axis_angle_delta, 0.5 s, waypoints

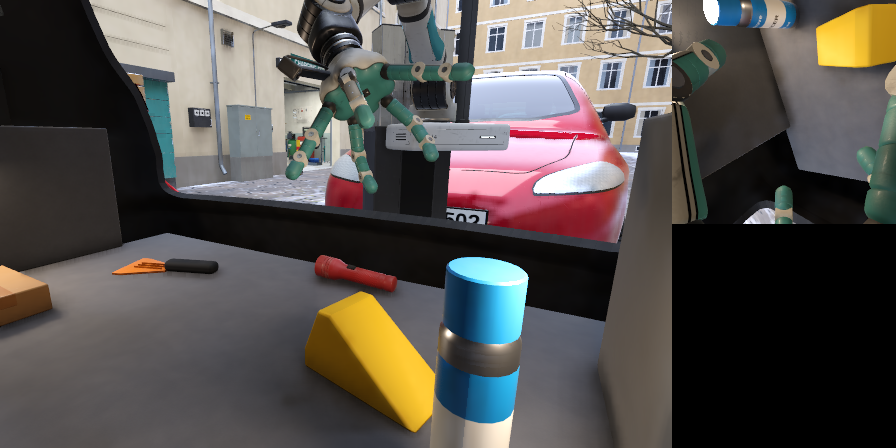R 693 -414 265, 64 16 -75, -66 61 -44, 138, tips 0 -77 147, 113 -36 129, 45 62 147, -45 62 147, -113 -36 129. Camera 1117 -592 277, -94 25 -23, 26 97 0

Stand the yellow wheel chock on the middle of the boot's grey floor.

position: 2.2 -4.5 0.0; rotation: 0.48 0.24 -0.85 17.2; gripper: 13.8; thumb: 0.0 -0.1 0.0; index: 0.0 0.0 0.0; middle: 0.0 0.0 0.0; ring: 0.0 0.0 0.0; little: 0.0 0.1 0.0
